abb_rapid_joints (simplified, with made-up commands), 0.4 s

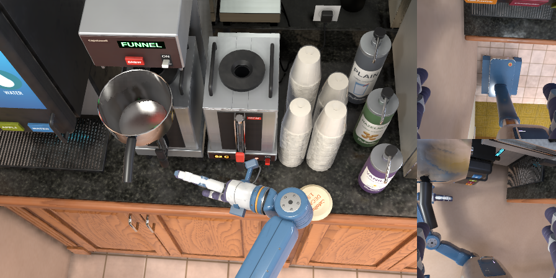R joints 166 57 57 20 -100 79, 509 -444 442, 29 92 -28, 12 -32 -94, 126, tips 0 -76 145, 12 74 147, -12 74 147. L joints 155 0 43 0 -111 90, 550 225 488, 0 0 -100, 0 -100 0, 126, tips 0 75 145, 12 -74 147, -12 -74 147. Torso joints 827. Camera 142 -586 1513, 40 10 -91, 8 -99 -8
T_ROB_R: MoveAbsJ [165.7,56.8,57.4,20.5,-100.0,78.8], v10, fine, tool0;
T_ROB_R: g_MoveTo 126.1;
T_ROB_R: Set_thumb [0.0,-75.5,145.4];
T_ROB_R: Set_index [11.5,73.9,146.7];
T_ROB_R: Set_middle [-11.5,73.6,146.5];
T_ROB_L: MoveAbsJ [154.8,0.0,43.3,0.0,-110.6,90.0], v10, fine, tool0;
T_ROB_L: g_MoveTo 126.1;
T_ROB_L: Set_thumb [0.0,75.1,145.4];
T_ROB_L: Set_index [11.5,-74.1,146.5];
T_ROB_L: Set_middle [-11.5,-74.1,146.5];
Set_torso [826.9];

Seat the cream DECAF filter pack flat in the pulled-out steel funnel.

T_ROB_R: MoveAbsJ [168.7,60.1,57.9,2.6,-91.0,81.4], v200, fine, tool0;
T_ROB_R: Set_thumb [0.0,-75.4,145.5];
T_ROB_R: Set_index [11.5,74.8,146.9];
